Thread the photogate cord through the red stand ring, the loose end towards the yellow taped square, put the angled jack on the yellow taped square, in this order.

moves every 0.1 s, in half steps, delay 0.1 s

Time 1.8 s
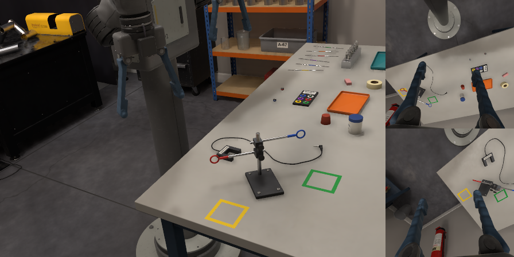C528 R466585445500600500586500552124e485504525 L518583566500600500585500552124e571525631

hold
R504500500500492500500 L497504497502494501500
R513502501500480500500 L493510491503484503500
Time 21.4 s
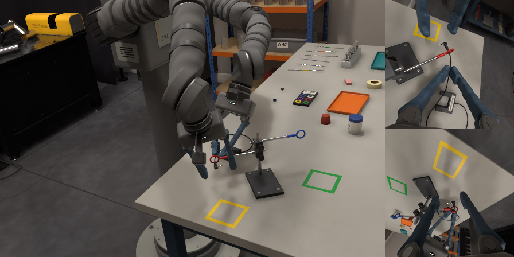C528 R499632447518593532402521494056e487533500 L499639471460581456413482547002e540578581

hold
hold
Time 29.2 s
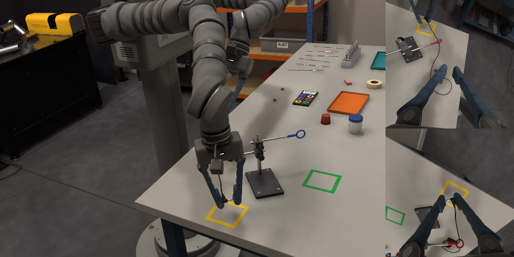C528 R503643424503600501401504487023e494552502 L501616491460581456413483547016e559564596

R504516469497494507500
R500514496
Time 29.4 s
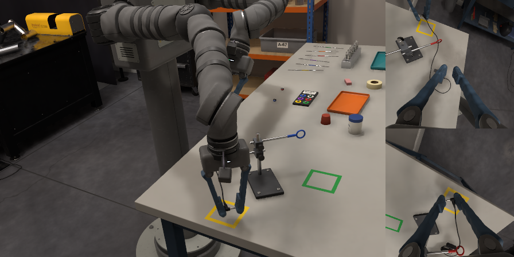C528 R504645420500600501401500485023e492556499 L501616491460581456413483547016e559564596

R498518516
R497522529
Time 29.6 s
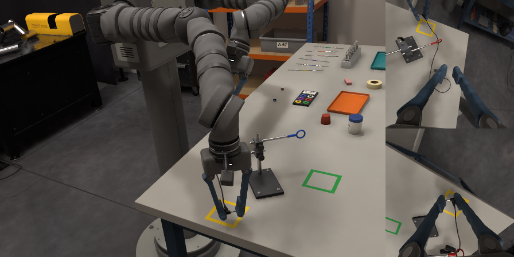C528 R503646421500600500401500485023e492556499 L501616491460581456413482547016e559564596

R499524530
R497524525
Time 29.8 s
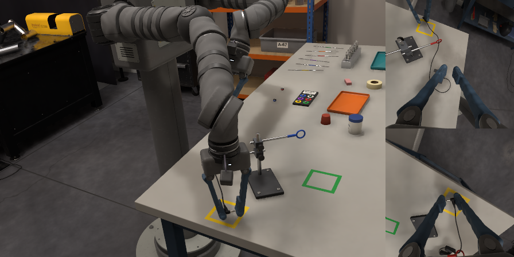C528 R503648424500600500401500485023e494556502 L501616491460581456413482547016e559564596

R497522518
R497516512
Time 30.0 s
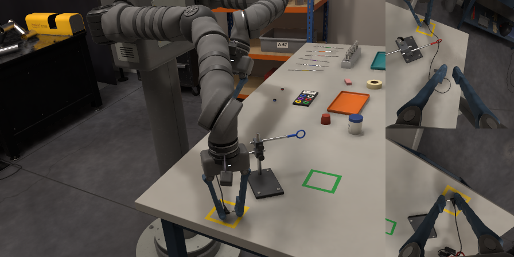C528 R503650425500600500401500485023e495556503 L501616491460581456413482547016e559564596

R500510506
R500506504
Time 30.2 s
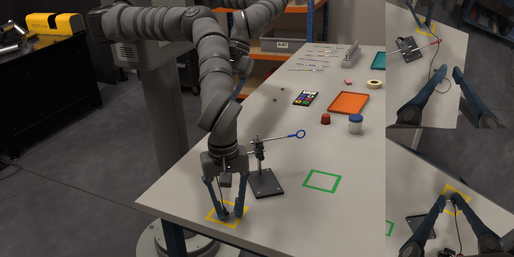C528 R503651426500600500401500485023e495557504 L501616491460581456413482547016e559564596

hold
hold
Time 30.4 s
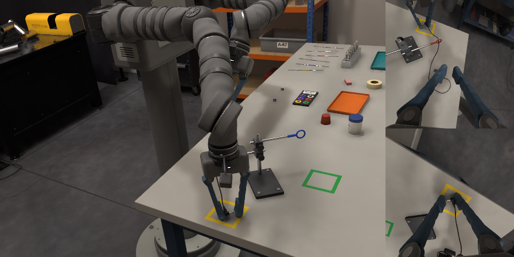C528 R503651426500600500401500485023e496557504 L501616491460581456413482547016e559564596

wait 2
R500502500500500500523
hold
